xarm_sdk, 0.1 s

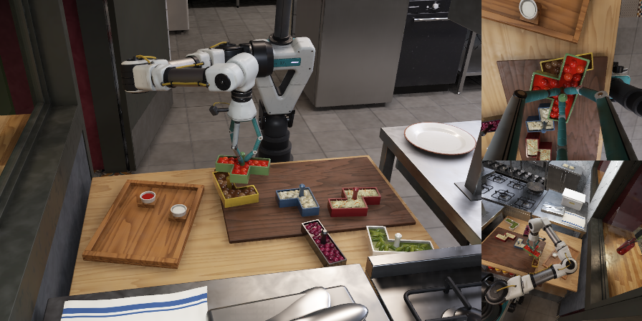R 488 -218 926, -3 2 -100, -85 53 3, 8, tips 0 -9 198, 10 6 199, -8 6 199. Base. Camera 1754 -418 1683, -85 13 -51, 15 99 0
arm.set_servo_cartesian([487.5, -217.7, 925.8, 178.3, 0.0, -122.2])
arm.set_gripper_position(38)
arm.move_thumb(0.0, -9.1, 198.5)
arm.move_index(9.5, 6.5, 199.2)
arm.move_middle(-8.4, 5.8, 198.8)
base.move(0.0, 0.0, 0.0)

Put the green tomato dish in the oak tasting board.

arm.set_servo_cartesian([498.5, -277.6, 926.4, 178.1, -0.7, -146.7])
arm.set_gripper_position(103)
arm.move_thumb(0.0, 9.5, 191.0)
arm.move_index(-17.9, -10.5, 184.9)
arm.move_middle(18.4, -9.2, 184.9)
base.move(0.0, 0.1, 0.0)
